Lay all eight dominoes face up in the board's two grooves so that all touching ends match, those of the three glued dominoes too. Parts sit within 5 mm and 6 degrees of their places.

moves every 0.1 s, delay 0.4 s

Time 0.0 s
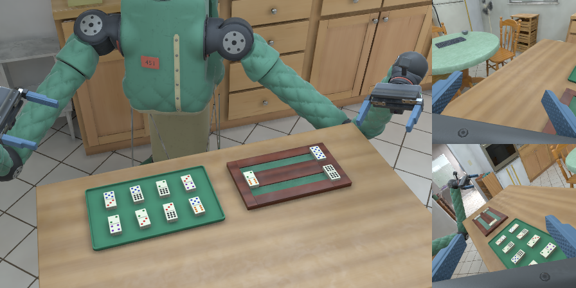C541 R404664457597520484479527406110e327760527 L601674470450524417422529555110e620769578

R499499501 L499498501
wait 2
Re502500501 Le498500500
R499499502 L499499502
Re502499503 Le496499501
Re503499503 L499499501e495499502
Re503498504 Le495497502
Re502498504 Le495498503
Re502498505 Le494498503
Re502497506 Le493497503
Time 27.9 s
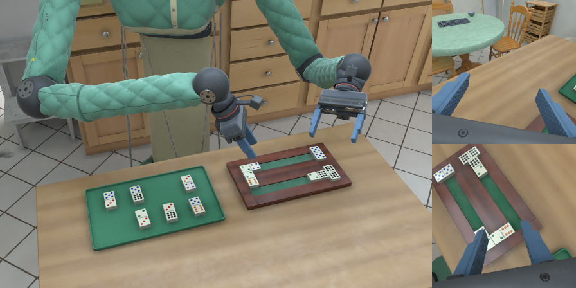C541 R521697474550586493489499401047e379682511 L567680465466536413411519542087e586724622

R459485495500511499500 L459507497508491501500e459512473
R479492498500506500500 L479503500504495501500e479506484
R492496500500503500500 L491501501502498500500e490503490
R493496500 L493501500502498500500e491502490
R491495500500502500500 L491500500
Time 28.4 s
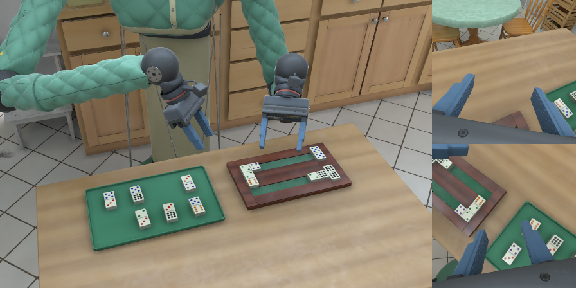C541 R491686469547586478460499408047e354680516 L536686461484551415403508523079e560736606

R490495500500502500500 L490500500501498501500
R489495500500503500500 L490500500502498501500
R489496499 L490500500502498500500
R490496499499502500500 L490499500e506497491
R491496500499502500500 L490500500501498500500e531490491
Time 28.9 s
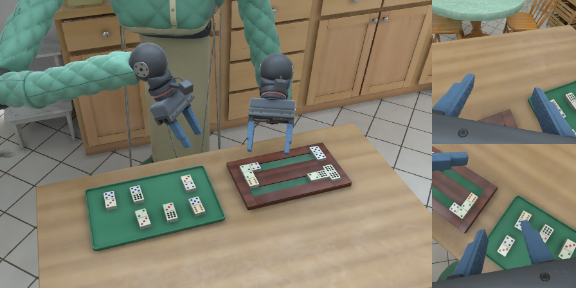C541 R486684468546586476456499410047e348679518 L531688460488554417402507519079e553738602

R492495501500503500500 L492500500502498501500e552482490
R492495500500503500500 L491500500e564473486
R491496500500502500500 L490498500501499500500e574463482
R490496500500502500500 L490500501501498500495e577454478
R488495499500503500500 L488500500502498501500e577445471
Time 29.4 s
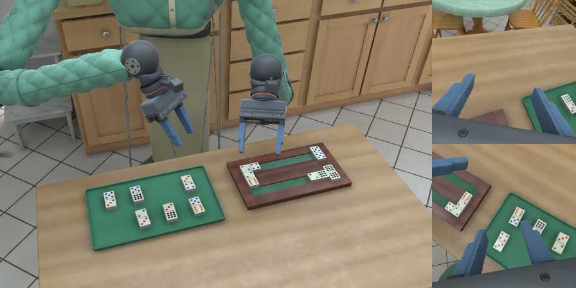C541 R481683467545585474452498412047e345679519 L526688460491556418401506515079e555737599

R488495499500503500500 L487501500502499501500e571439467
R489496499500503499500 L489501500502499501500e562437465
R489495500500503499500 L490501501502498501500e549441464
R489495500 L490502501503498501500e535449466
R488495500499502500500 L490501501503498500500e523457467
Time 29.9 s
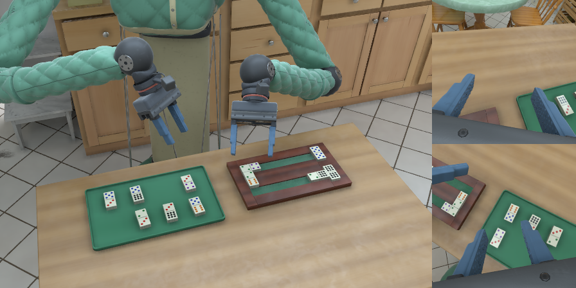C541 R476681467543586472448499415047e341678520 L521689459493559419401504512079e592717592

R489496500499503500500 L490501500502498500500e514467472
R489496500500503500500 L490501500502498501500e506478476
R489495500500503500500 L489500500502498501500e500487479
R488495500500503500500 L489501501502498500500e496494481
R488495500500503500500 L488500501502498500500e493499482
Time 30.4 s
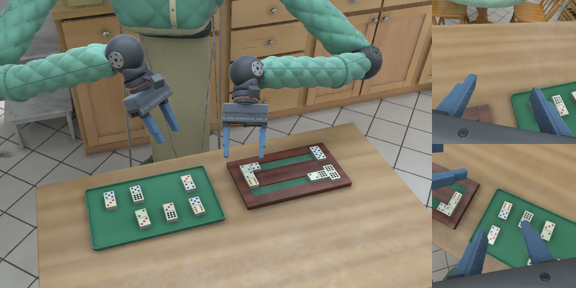C541 R471680466543585469444499417047e337677522 L517691459496562421400503508074e616689576

R488495499500503500500 L488501500502498500496e491501483
R475491497500507499500 L475504498505495501500e478506469
R456485495500512499500 L457509497508491502491e457516452
R439482493500515499500 L441513496511488503500e438526443
R435481492499516499500 L436516495511486502496e431526445
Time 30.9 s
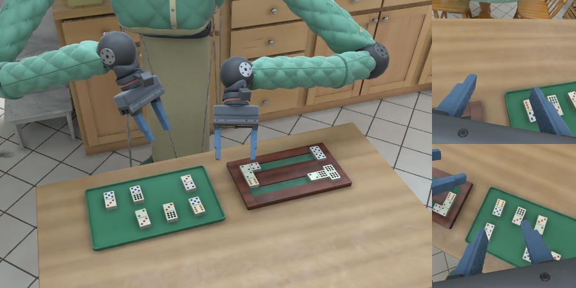C541 R466678465541585467439499420047e334677524 L511692458499564423400502503074e617683566

R436481492499517499500 L438517495511486502500e437507442
R437481492500517500500 L439519496512486502495e445486437
R438481493500516500500 L442520495512487503500e450473437
R438482492500514500500 L443523494511488503495e450468441
R441485494500510500500 L449526493508491502500e456468450
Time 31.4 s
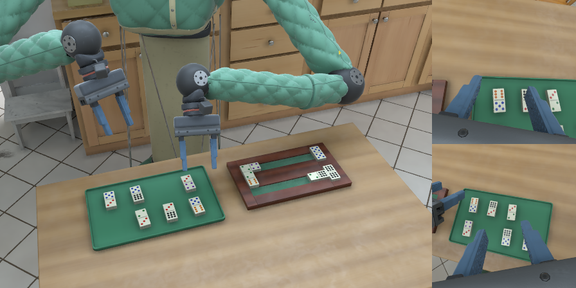C541 R440671461534584458423499436047e319673532 L487699455509575435401499485061e595691544

R446486494499506500500 L456528492505494501496e463467458
R457490496499503500500 L470528493e474472470
R470493498 L485523494e486478481
R485496499 L497515497e494488491
R496497500 L502505499e497495496
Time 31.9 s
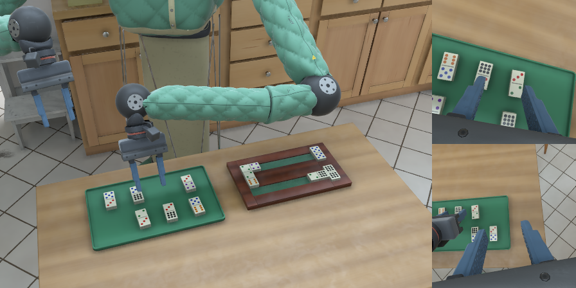C541 R408662456524584451410500456047e300665545 L458712451519586452406500465047e570679514

hold
R501499501
hold
hold
L500498501
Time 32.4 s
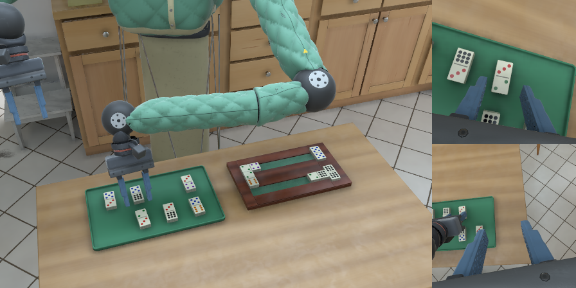C541 R397660455523584450409500458047e292661553 L452721449519586453407500463047e564669505

R503498501 L501497502
hold
hold
hold
hold
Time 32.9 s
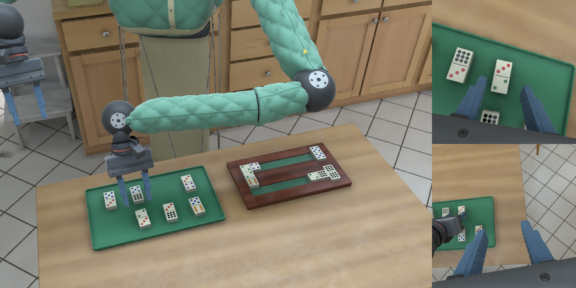C541 R396661455523584450409500458047e291661553 L451721449519586453407500464047e564669505

L502506497
L505514493500499500500
L506520491
R502499501 L506520491
L505515493500500501500
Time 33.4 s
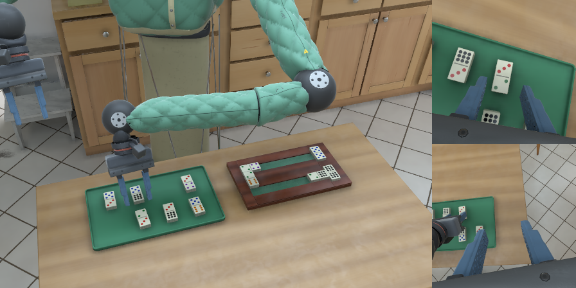C541 R397660455523584450409500458047e292661553 L452720449519586453407500464047e564669505

L504509495
L502503498
L501500500500500500500
hold
L501499501500500500472
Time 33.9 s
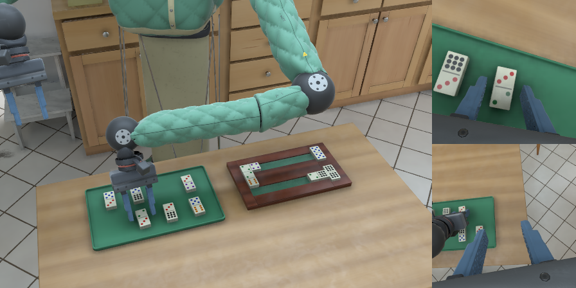C541 R397661455523584450409500458047e292661553 L454730444519587454407500463047e564672507

hold
hold
hold
hold
hold
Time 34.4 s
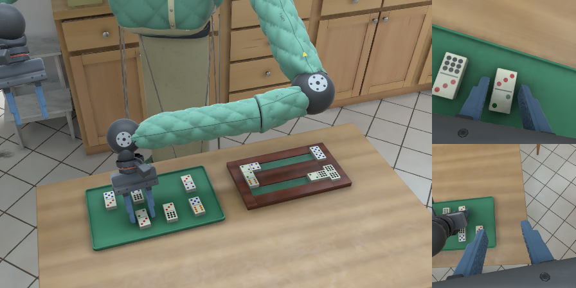C541 R397661455523584450409500458047e292661553 L454731444519587454407500463030e564672507

L502490502
L506482505
L517474509500503500500
L529473512500507500500
L539473514500513499500e546477512
L544477515500519499500e554473518
L546481515499523499500e558472524
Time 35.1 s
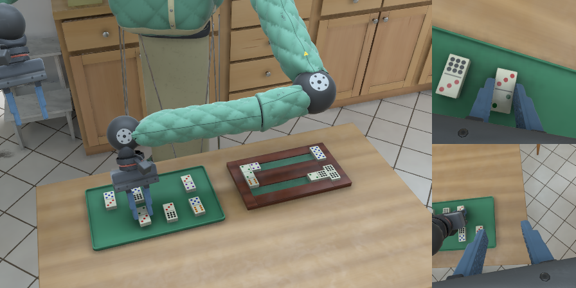C541 R397661455523584450409500458047e292661553 L455728444519587454407500463027e565671507

L545486515499524499500e556474529
L545488515500524499500e554474533
L546489514500524499500e552472536
L547491514500524499500e551472540
L546493515500523499500e547472541
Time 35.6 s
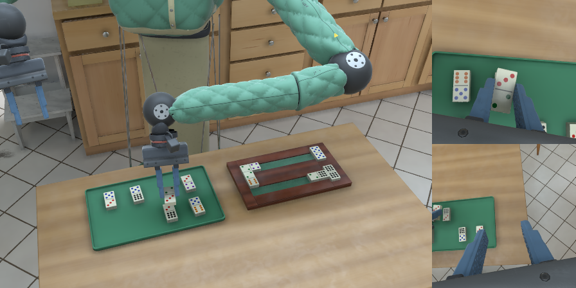C541 R397661455523584450409500458047e292661553 L474716451507586449401501488027e590659516

L548493515499524499500e544471544
L547495515499524499500e540471544
L547496515500524499500
L546498515500523499500
L547499516500524499500
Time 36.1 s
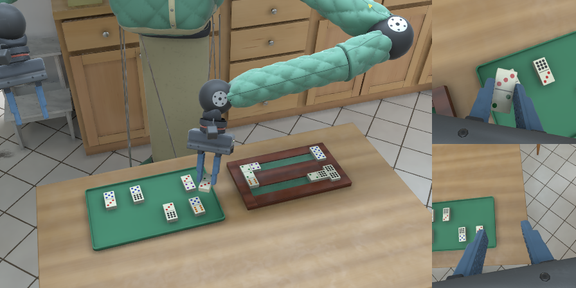C541 R397661455523584450409500458047e292661553 L494711458489586450403503526027e618644536

L546500516499523499500
L547502516499524498500
L548505516500524498500
L547508515500524498500
L546511515499523499500
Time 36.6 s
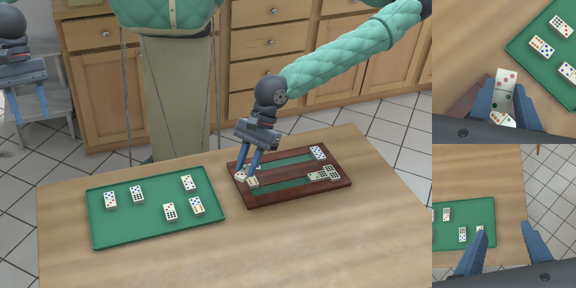C541 R398660455523584450409500458047e292662553 L521710466469586459426506567027e637630561

L543517515499518499500
L536520512500512499500
L524521508
L513518505
L503510502
